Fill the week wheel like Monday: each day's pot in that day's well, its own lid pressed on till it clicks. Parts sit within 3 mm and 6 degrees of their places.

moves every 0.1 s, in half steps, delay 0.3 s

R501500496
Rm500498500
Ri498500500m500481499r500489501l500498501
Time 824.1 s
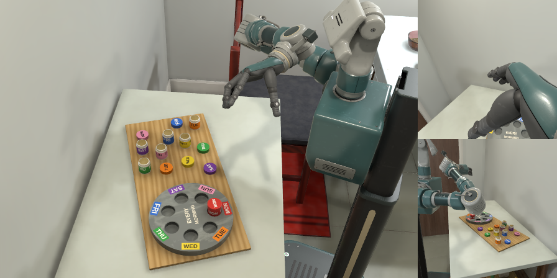C544 R525675465487554417405469495096t515488623i521606624m504606625r487607622l472604602e536694578

Ri496500500m500456485r500458494l502476507
Ri495500500m502445462r502437467l506446496
Rm502460457r503450448l507439468
Ri498500500m502483470r502478457l505462455
Rm501496487l501489465
Rm500499494l500501487
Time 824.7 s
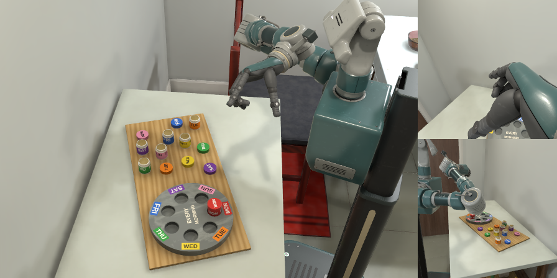C544 R525675465487554417405469495073t515488623i516605624m505547591r489543590l477549597e536694578

Rm500500495r500500498l501500496
Rr500500498l501500498 B499504502
Rr500500498 B496515507
Rr500500498 B492530514
Rl500501499 B487544521
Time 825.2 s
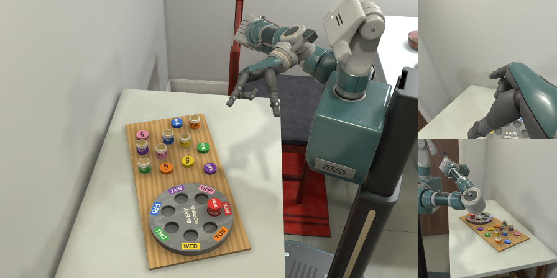C544 R525675465487554417405469495072t515488623i515605624m506544575r490539569l479538562e536694577

B484554525
Rr500501499l500501499 B483559527
B483559527
B484554526
B487545522
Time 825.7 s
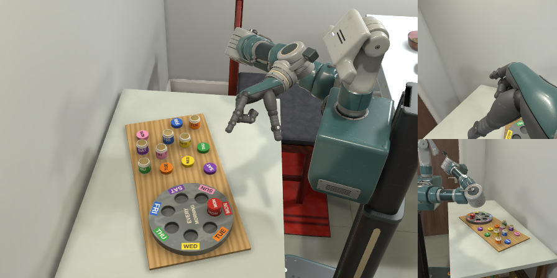C544 R523675435494554416406470488072t515488623i515606624m506544574r490540567l479539560e526694549

B491532515
B495517508
hold
hold
hold
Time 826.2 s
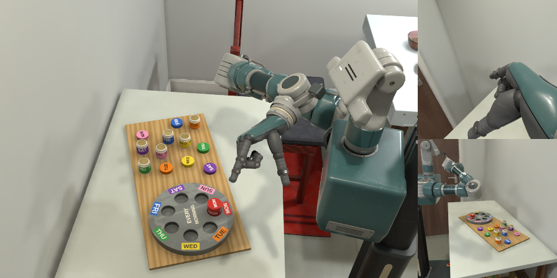C544 R524675408499554416407470481072t515488623i515606624m506544574r490540566l479539560e519695522

hold
hold
hold
hold
hold
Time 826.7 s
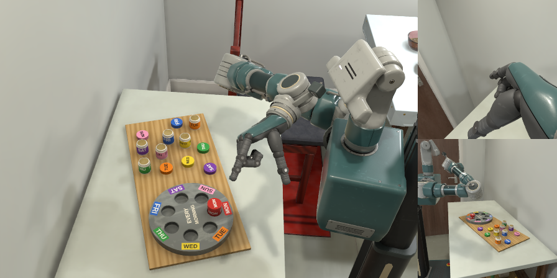C544 R524675410499554416407469481072t515488623i515606624m506544574r490540566l479539560e519694523

R502500498
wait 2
R500500498498500498500
R496496501495502495500
R488492508491506488500
R482490514484510480500
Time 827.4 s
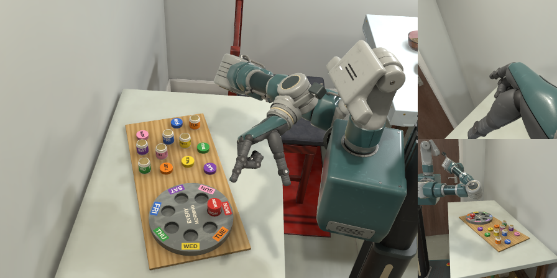C544 R524675410499554416407470481072t515488623i515606624m506544574r490540566l479539560e519695523

R477488521480512473500
R469486528475516466500
R461486534468520460500
R453488543462522452500
R447490553459524447500
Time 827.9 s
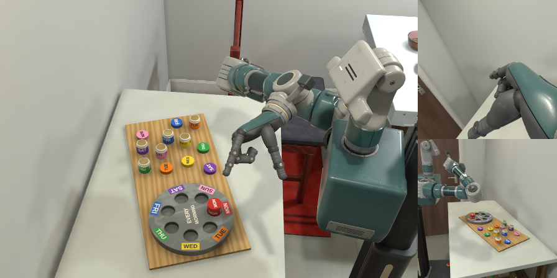C544 R520673414501542409402484491072t515488623i515606624m506544574r490540566l479539560e521701526

R440492564454528442500
R436498574448530439500
R434508583445532434500
R433518595442536431500
R433528606438540428500e561562539
